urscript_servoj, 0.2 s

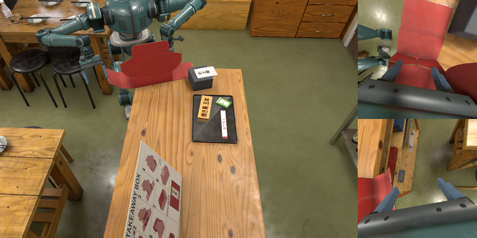R joints 83 71 -71 122 -104 79 -126, 469 -281 911, 48 10 -87, -2 -99 -12, 100. L joints 121 29 -114 92 -63 82 -37, 478 130 932, 0 0 -100, 100 -3 0, 75. Torso joints 261. Base. Camera 1709 -184 1940, -61 19 -77, 30 96 0
servoj([1.4492, 1.2362, -1.2342, 2.1234, -1.8125, 1.3812, -2.2077]) # right
rq_move(24) # right
servoj([2.1141, 0.5144, -1.9978, 1.6114, -1.1047, 1.4238, -0.6440]) # left
rq_move(81) # left
set_torso([0.261])
set_base([0.000, 0.000, 0.0000])

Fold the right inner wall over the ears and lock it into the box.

servoj([1.4546, 1.2341, -1.2033, 2.1079, -1.7483, 1.3331, -2.2531]) # right
rq_move(23) # right
servoj([2.0984, 0.5163, -2.0110, 1.6260, -1.1165, 1.4033, -0.6325]) # left
rq_move(79) # left
set_torso([0.260])
set_base([0.000, 0.000, -0.0005])
